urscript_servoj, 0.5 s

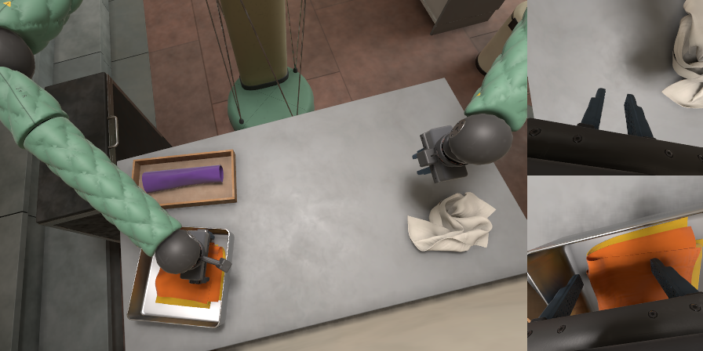R joints 91 39 -117 76 99 -65 -39, 915 -324 34, -2 1 -100, 96 -29 -2, 100. L joints 96 42 -111 89 -77 81 -48, 827 259 144, -20 0 -98, 98 -3 -20, 30. Torso joints 717. Base. Camera 1028 -109 830, -36 -2 -93, 21 97 -10
servoj([1.5969, 0.6757, -2.0487, 1.3206, 1.7279, -1.1315, -0.6790]) # right
rq_move(24) # right
servoj([1.6717, 0.7318, -1.9287, 1.5558, -1.3460, 1.4155, -0.8308]) # left
rq_move(186) # left
set_torso([0.717])
set_base([0.000, 0.000, 0.0000])

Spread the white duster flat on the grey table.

servoj([1.6308, 0.6843, -2.0464, 1.3377, 1.7432, -1.1602, -0.6775]) # right
rq_move(56) # right
servoj([1.6489, 0.7275, -1.9622, 1.6012, -1.5835, 1.1953, -0.5123]) # left
set_torso([0.720])
set_base([0.000, 0.000, -0.0002])
